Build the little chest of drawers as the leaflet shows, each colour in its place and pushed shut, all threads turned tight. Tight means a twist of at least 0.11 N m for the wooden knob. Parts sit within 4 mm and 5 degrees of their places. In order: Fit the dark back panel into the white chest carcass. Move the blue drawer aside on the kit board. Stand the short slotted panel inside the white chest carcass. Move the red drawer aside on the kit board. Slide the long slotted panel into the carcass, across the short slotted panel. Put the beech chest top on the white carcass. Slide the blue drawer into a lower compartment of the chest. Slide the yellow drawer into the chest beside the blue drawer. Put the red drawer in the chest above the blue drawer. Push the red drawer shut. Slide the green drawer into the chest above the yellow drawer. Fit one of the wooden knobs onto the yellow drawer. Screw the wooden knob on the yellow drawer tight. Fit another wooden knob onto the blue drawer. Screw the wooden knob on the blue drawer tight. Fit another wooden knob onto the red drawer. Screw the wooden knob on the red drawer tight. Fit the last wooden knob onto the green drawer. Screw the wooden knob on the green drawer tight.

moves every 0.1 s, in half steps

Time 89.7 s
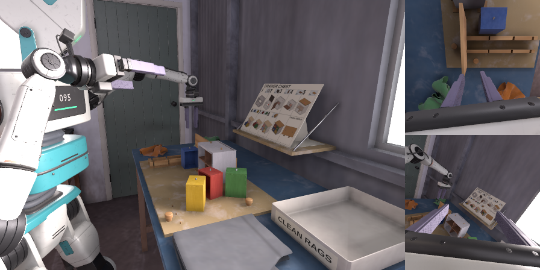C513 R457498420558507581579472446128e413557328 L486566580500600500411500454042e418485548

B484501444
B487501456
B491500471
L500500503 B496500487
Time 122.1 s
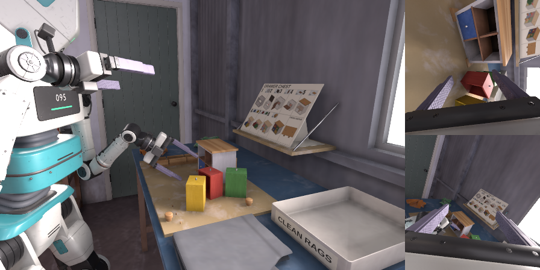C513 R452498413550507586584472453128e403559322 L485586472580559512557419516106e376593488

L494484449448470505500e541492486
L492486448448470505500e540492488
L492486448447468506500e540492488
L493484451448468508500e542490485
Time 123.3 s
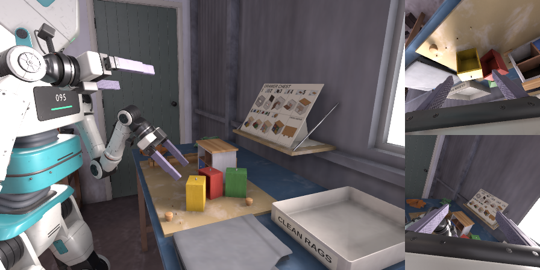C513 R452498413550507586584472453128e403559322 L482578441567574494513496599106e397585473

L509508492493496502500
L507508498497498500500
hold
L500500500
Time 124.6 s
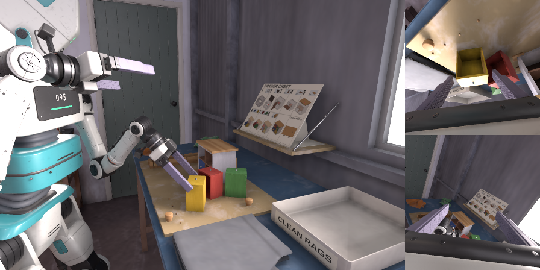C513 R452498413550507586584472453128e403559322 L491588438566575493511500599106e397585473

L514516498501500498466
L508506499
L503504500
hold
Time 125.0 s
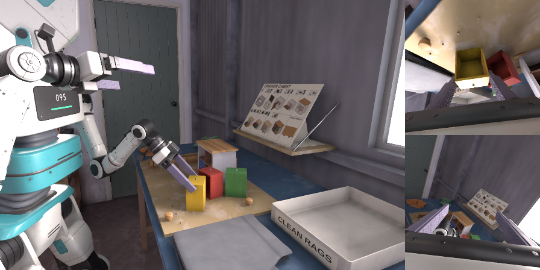C513 R452498413550507586584472453128e403559322 L493590438567574493511499599079e397585474

L500502500
hold
L500502500499500502491
hold
hold
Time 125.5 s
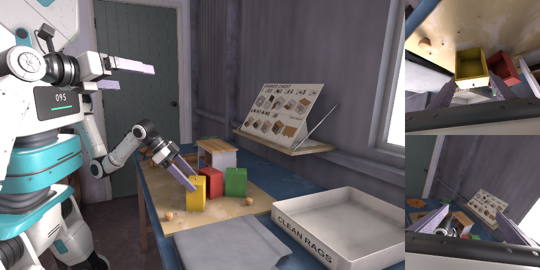C513 R452498413550507586584472453128e403559322 L493590438567574493511499599079e397585474

L501502498e507500513
Le527498544
Le544494567
Le549486577
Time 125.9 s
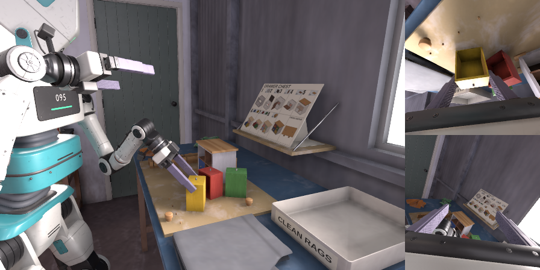C513 R452498413550507586584472453128e403559322 L493590438567574493511499599079e402584482

Le550478575
Le550470572
Le551464568
Le549458564
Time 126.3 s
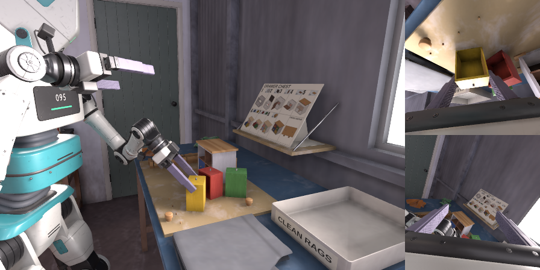C513 R452498413550507586584472453128e403559322 L493590438567574493511500599079e413578497

Le547454557
Le545448553
L501502498500502500500e544444547
Le542440543
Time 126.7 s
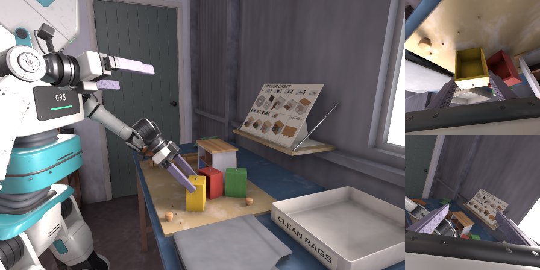C513 R452498413550507586584472453128e403559322 L493590438567574493511499599079e424567508

Le540436536
Le537432531
Le534430524
Le532428520
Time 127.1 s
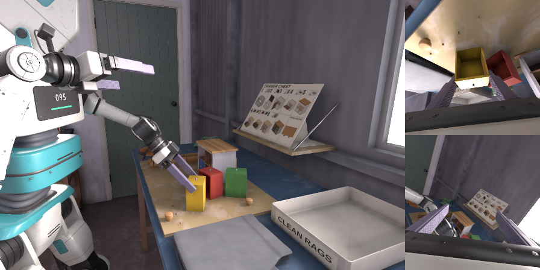C513 R452498413550507586584472453128e403559322 L493590438567574493511499599079e432552515

L500500500e526438513
L502492501e513464505
L500478500e507480501
L501452498e508478499
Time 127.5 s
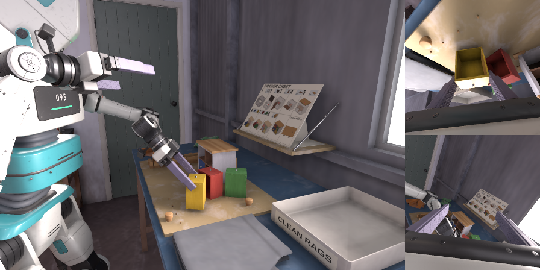C513 R452498413550507586584472453128e403559322 L493587438566575492512500599079e436542517

L500428500e512468497
L500410500e515458497
L498402503506504499500
L490412513514510498500
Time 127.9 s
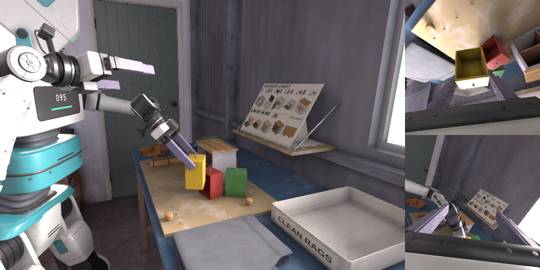C513 R452498413550507586584472453128e403559322 L493569439566574493513498599079e439533517

L483436525522520497500
L478464538534530496500
L471484546542536495500
L468496551547538496500
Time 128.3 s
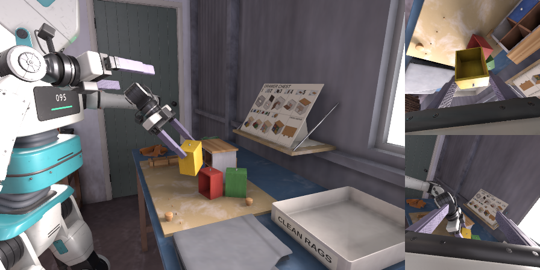C513 R452498413550507586584472453128e403559322 L487560447568574497536470588079e438525522

L466500552548540497500e485464542
L466500552550542498500
L466500552548542500500
L466500552550540501500
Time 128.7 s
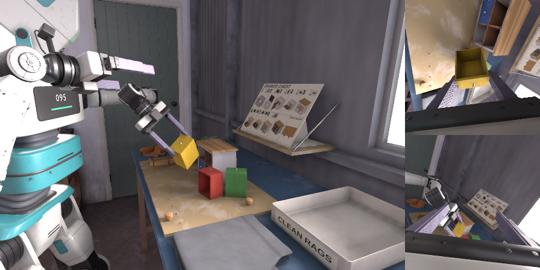C513 R452498413550507586584472453128e403559322 L480560458568573502557445560079e434518531

L466500552550540501500
L469504549549540503500
L477512546549540503500
L486524540550540504500
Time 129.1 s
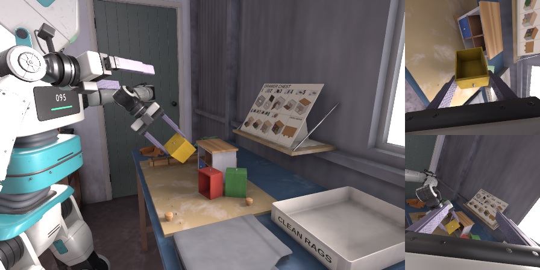C513 R452498413550507586584472453128e403559322 L473562470569572509571430510079e429514538

L497536533550540504500
L506548525549540505500
L512556520551538507500e505500497
L516560518551538507500e510498487
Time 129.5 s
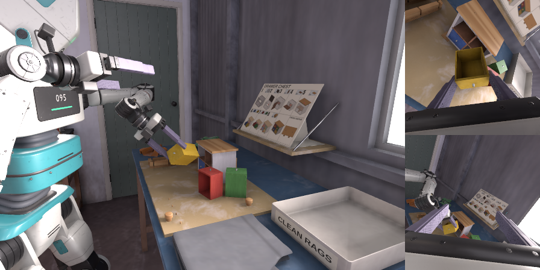C513 R452498413550507586584472453128e403559322 L474571475569571515571437467079e429514539

L516558518549540508500
L515558520548540510500
Re499500502 L515560520550538511500e509516489
L516560518550538511500e515514481
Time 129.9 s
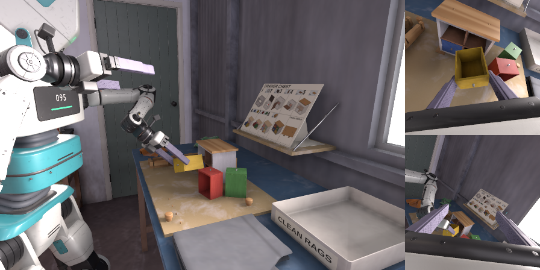C513 R452498413550507586584472453128e403559322 L478587480569569522556467424079e430515537

L516558518547536511500
L518552519543534511500
L519544518535528510500
L523532513523518506500
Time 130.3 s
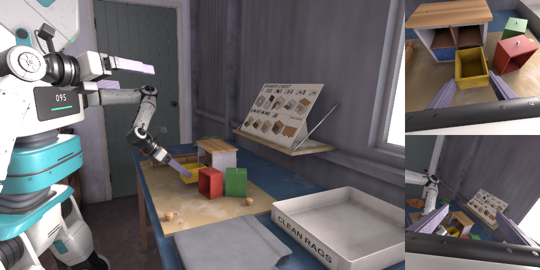C513 R452498413550507586584472453128e403559322 L482597483570567525539494408079e433517533

L523520510513508503500
L515510507
L509502505
hold
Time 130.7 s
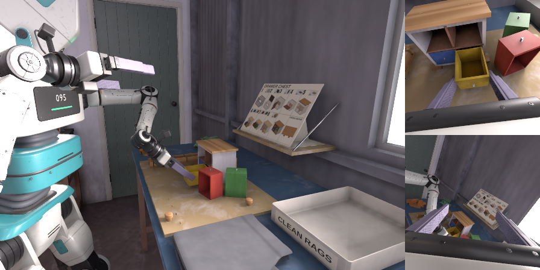C513 R452498413550507586584472453128e403559322 L486600485570567527535500407079e434517532

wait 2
L500500500
hold
L503500500500502500500
L507500501
L509500502
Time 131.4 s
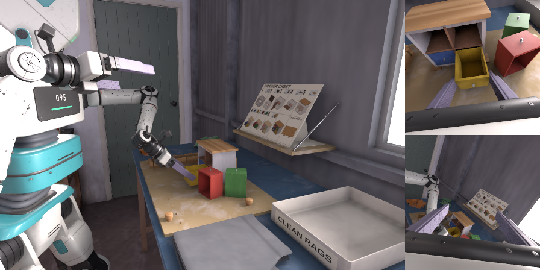C513 R452498413550507586584472453128e403559322 L486600485570567526535500406079e433517532

L509500502
L510500503
L512500504
L508500503
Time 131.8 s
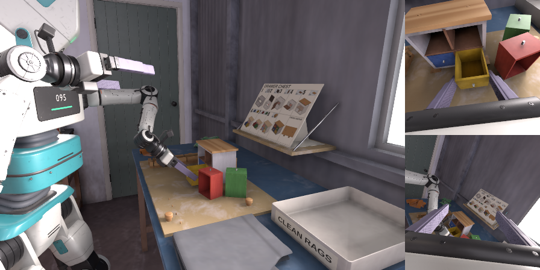C513 R452498413550507586584472453128e403559322 L489600486570567526535500406079e433517533

L508500503
hold
L502500501
hold
hold
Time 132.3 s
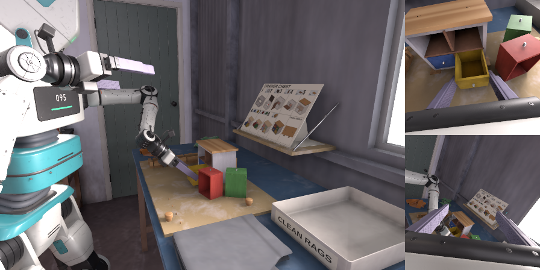C513 R452498413550507586584472453128e403559322 L490600486570567526535500406079e433517533

L506500502
L515500504
L528500509
L539500515
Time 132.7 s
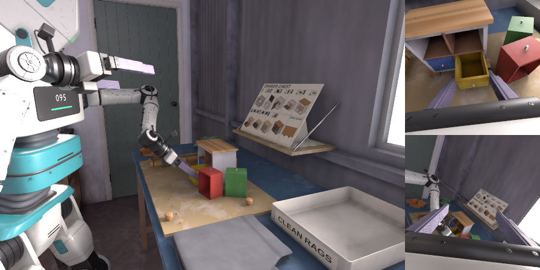C513 R452498413550507586584472453128e403559322 L492600487570567526535500406079e433516533

L543500516
L542500515
L531500512
L519500508500502500514
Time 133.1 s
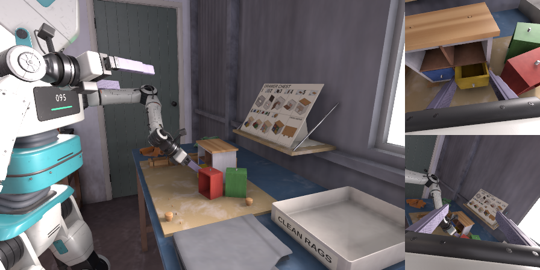C513 R452498413550507586584472453128e403559322 L502600491570567526535500406079e433516534

L509500505
L503500502500500500500
hold
hold
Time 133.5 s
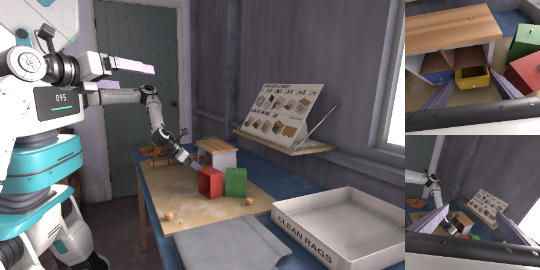C513 R452498413550507586584472453128e403559322 L503600491570567526534500406093e432516534

hold
hold
hold
L500500497
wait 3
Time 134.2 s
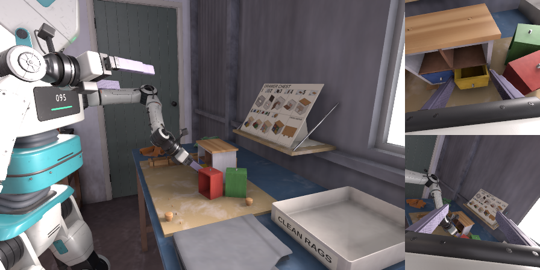C513 R452498413550507586584472453128e403559322 L503600491570567526534500406093e433516534

L484500495
L470500489
L464500487e502498497
L466500488e505498497
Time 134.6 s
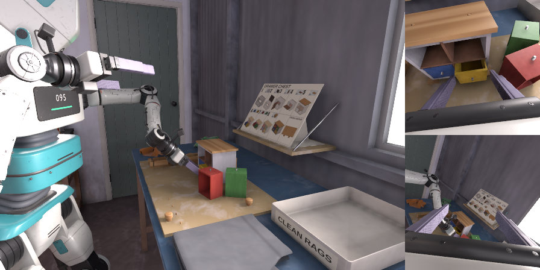C513 R452498413550507586584472453128e403559322 L498600489570567526534500406093e433516534

L481500492e502500497
hold
hold
L500500500500500500461
hold
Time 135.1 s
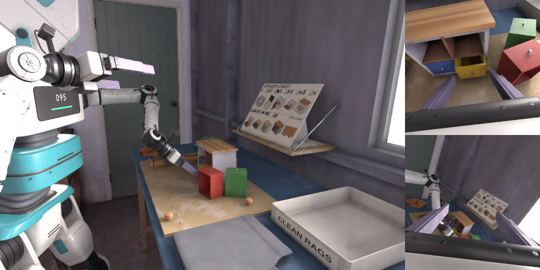C513 R452498413550507586584472453128e403559322 L495600488570567526534500406093e433516533

hold
hold
hold
hold
hold
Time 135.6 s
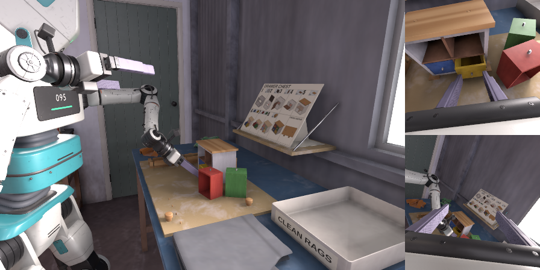C513 R452498413550507586584472453128e403559322 L495600488570567526534500406054e433516533

L506500502
L513500505
L525500510
L531500512
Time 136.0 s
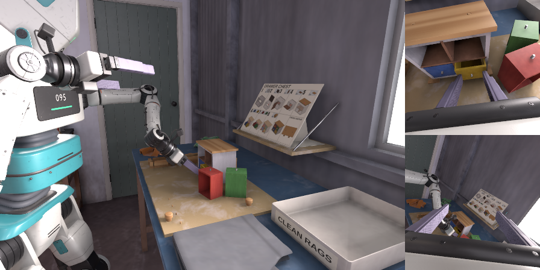C513 R452498413550507586584472453128e403559322 L498600489570567526534500406054e433516534

L530500511
L524498509
L516498505
L510500503
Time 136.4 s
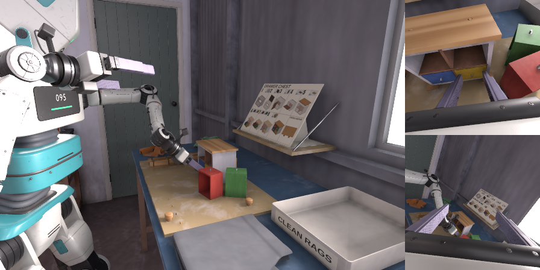C513 R452498413550507586584472453128e403559322 L504599491570567526534500406054e433515534

hold
hold
hold
R505514494498504506478 L494500498
R510532485495508513500 L485496496
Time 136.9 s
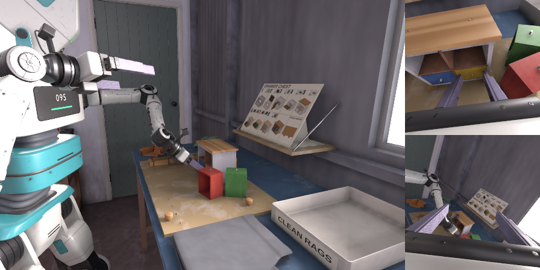C513 R452499413551508585584473452128e402559322 L503600491570567526534500406054e433515534

R513558470492516527500 L473488499500502503500
R521582458489524537500 L461478505501504506500
R525602446485532544500 L450466519504508511500
R527614440483536550500 L442456536506514518500
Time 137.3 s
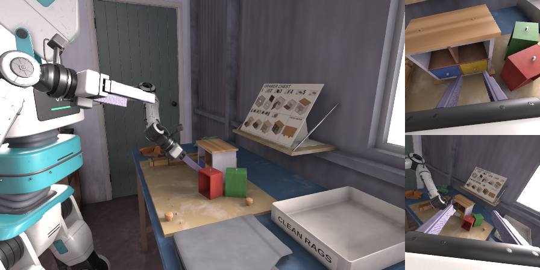C513 R457516404560530574579490440106e395557315 L495595492568570524531503405054e429512539

R527618437483540550500e482482478 L439446552507520523500e424462578
R525618436484544546500e490488487 L439440562507524526500e404472587
R526616434484548543500e497490490 L440436567506524528500
R525614433484550540500e507492501 L439434564506524528500
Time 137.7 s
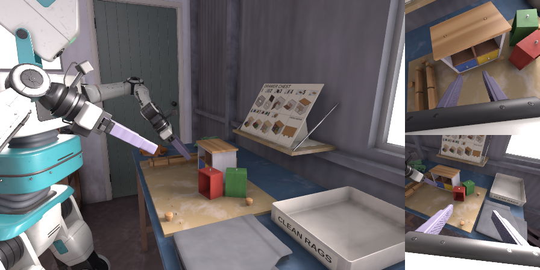C513 R463542390564560548556507417106e392554311 L481582505557580517513512402054e408505557

R523614432483552538500 L446442556504524524500
R522612433483554535500 L455454548505520519500
R520600439483552528500 L470468535505514514500
R516586447486544522500e519506515 L481480521501508508500
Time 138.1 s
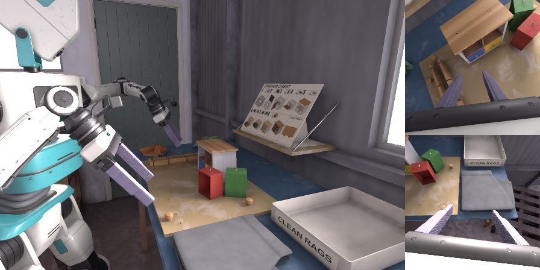C513 R468566375559580514517505402106e395556314 L471571515548587511496515401054e391507565

R510560462490532515500e515492504 L491490511501502506500
R506534477493520509500e512492501
R501516488
L500502500500500500500
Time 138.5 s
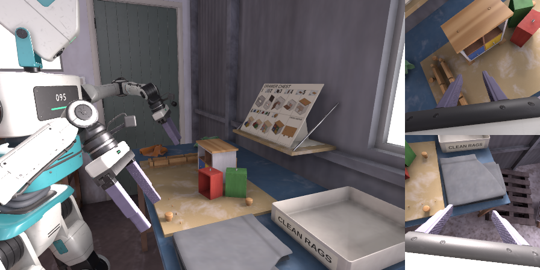C513 R469576369553585500499500400106e397555315 L470570516546588511494515401054e390507565

R499500502500500500500
hold
hold
B501500507
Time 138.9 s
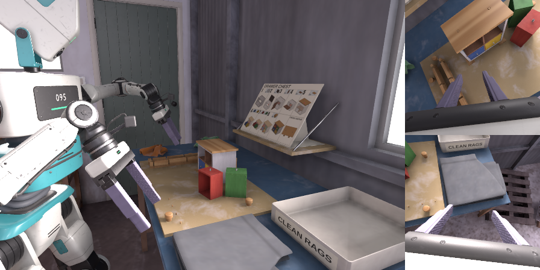C513 R469576369553585500499500400106e397555315 L470570516546588511494515401054e390507565

B503500518
B506500532
R502500501 L500502503 B508500544
R503500502 B510501554
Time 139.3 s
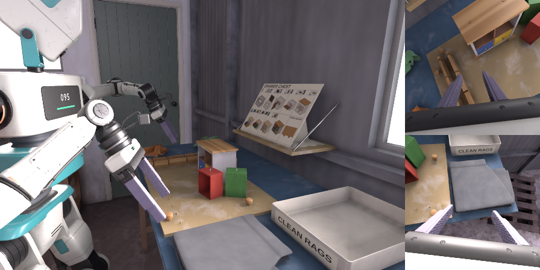C513 R475576378553585503507500400106e410555319 L466570525545588514501515401054e380507568

L499500502 B512501562
L499500502 B513501568
B513501572
B513501574
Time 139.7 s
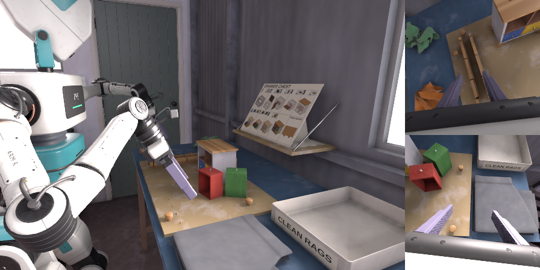C513 R491576408551585515529500404106e437555335 L448570549540588524523515404054e356507571

R499500502 L499500502 B513501573
B513500570
B512500564
B510501556
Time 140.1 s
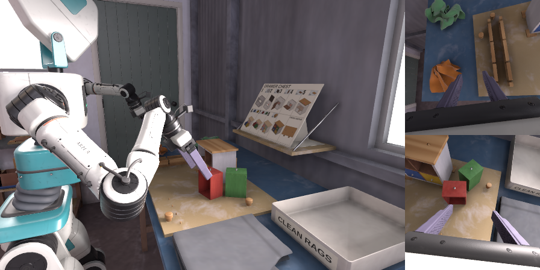C513 R498576435547585525547500412106e462555356 L428570565535588531541515410054e331508569

L501500498 B508501547
B506500536
R500500497 B504500524
R501500496 L501498498 B502500511
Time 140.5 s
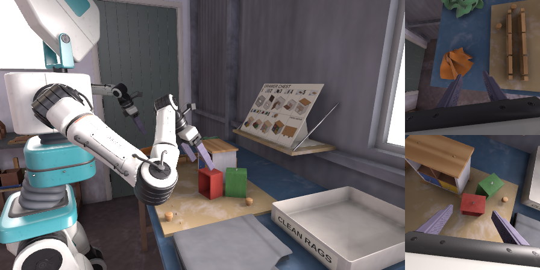C513 R499576455543585530558500419106e473555369 L414570574531588535553515417054e319507566

L503500500
hold
hold
hold
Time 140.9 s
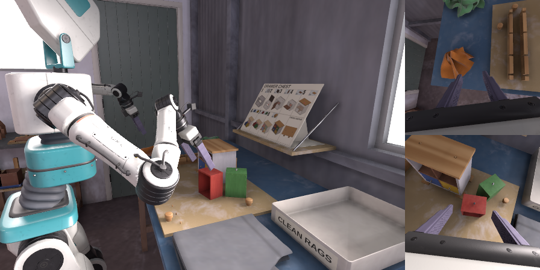C513 R499576456543585531559500419106e473555369 L413570575530588536554515417054e319507566

R504510501
R512522501
R518534506500502500500
R523542513
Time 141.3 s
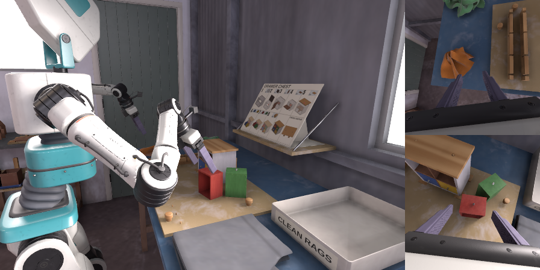C513 R502580456543585531558500419106e472556368 L413570575530588536554515417054e319507566

R525544514
R523542513
R514530508
R508516506500500500466
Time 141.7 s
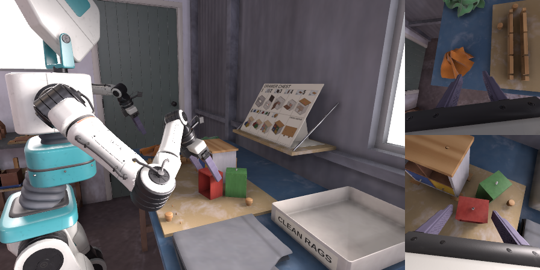C513 R506589459543585530558500419106e471559369 L413570575530588536554515417054e319507566

R503508505
hold
hold
R500500500
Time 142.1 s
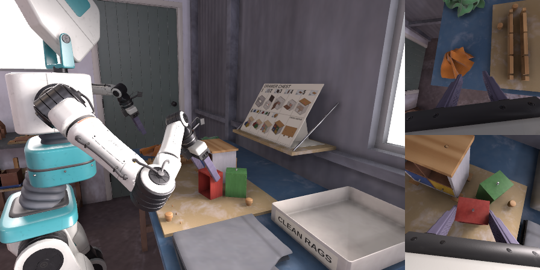C513 R507590460543585531558500419079e471559369 L413570575530588536554515417054e319507566

hold
hold
R500494500500500500491
R500484500
R500462500
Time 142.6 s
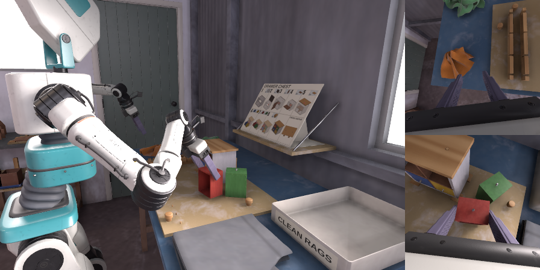C513 R507589460543585531558500419079e471559369 L413570575530588536554515417054e319507566

R500440500
R500416500
R498404503500498497500e538446522
R489410511495490493500e543428516
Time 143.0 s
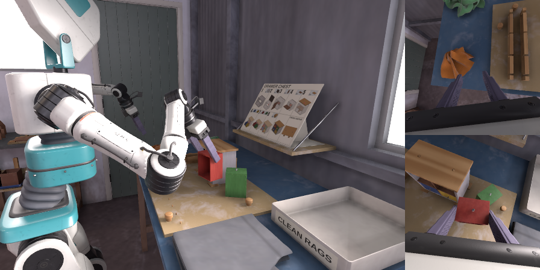C513 R506569460544584531560498420079e477551374 L413570575530588536554515417054e319507566

R478426518490482490500e538426520
R464452530484470482500e533428523
R454476540477460477500e527442534
R444490545474454475500e521448547
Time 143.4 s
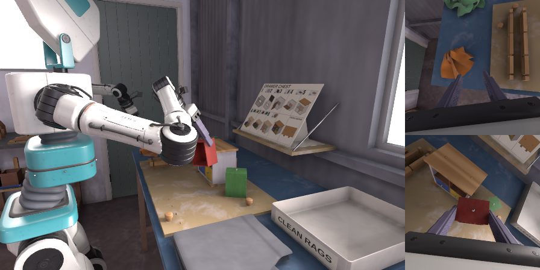C513 R499560466548582530573481435079e485536380 L413570575530588536554515417054e319507566

R441496550473452473500e519448553
R441498550473452473500e515436562
R441498550470454474500e513426568
R439498549468454473500e505428578
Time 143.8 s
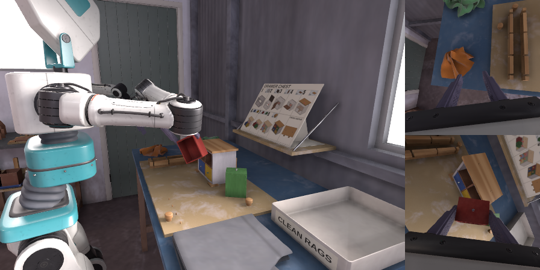C513 R486560477554578531584453471079e488522394 L413570575530588536554515417054e319507566

R439498549468454473500e495426585
R442498548467454474500e486414586 Le500504497
R443500547465456473500e474416589
R451504543465458473500e466432582
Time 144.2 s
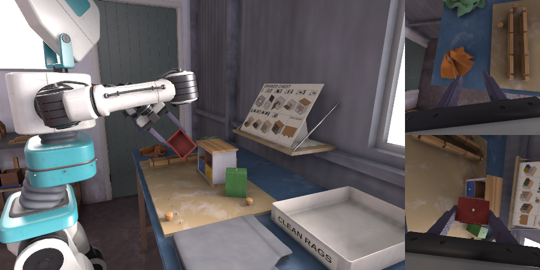C513 R471560489561573531571432520079e485504414 L413570575530588536554515417054e319507566

R464506540464458472500e466452572
R479516530463458473500
R494524523463460473500
R505530519461460472500
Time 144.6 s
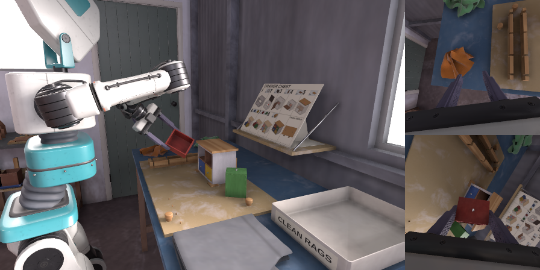C513 R468564495567567531543431558079e478497427 L413570575530588536554515417054e319507566

R508532516460460474500
R509532515460462474500
R510532516458464472500
R510532516457464471500
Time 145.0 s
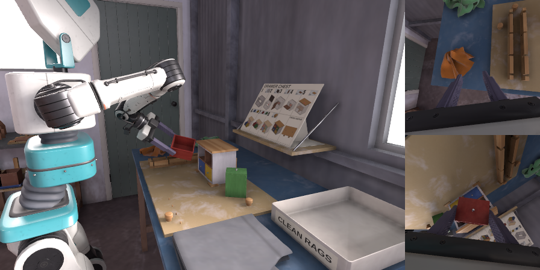C513 R470571499573562530508449586079e473495434 L413570575530588536554515417054e319507566

R510532516457464471500
R510532516455466473500
R512530514457468474500e479512530
R513528515460470476500
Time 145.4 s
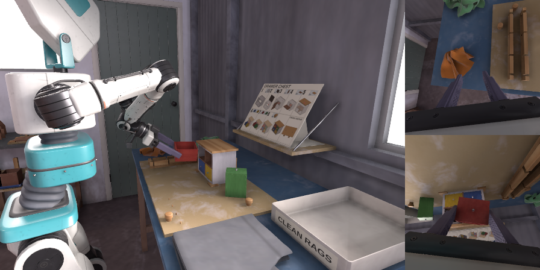C513 R473578502577556530476482595079e467496442 L413570575530588536554515417054e319507566

R519528515465476480500
R520520513475484486500
R519516512488490493500
R517510508495496496500
